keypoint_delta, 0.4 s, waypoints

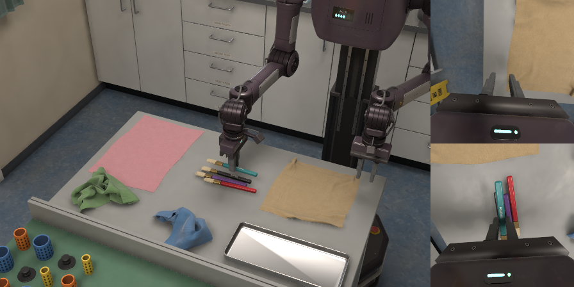R 44 1166 1362, 0 100 0, -45 0 -90, 15. L 450 1157 1295, -4 99 -10, -91 0 42, 30. Base. Camera 2069, -1 62 78, 100 1 0

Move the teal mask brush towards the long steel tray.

R650497434498499496503499503 L501500500499500500499500500 B500500500
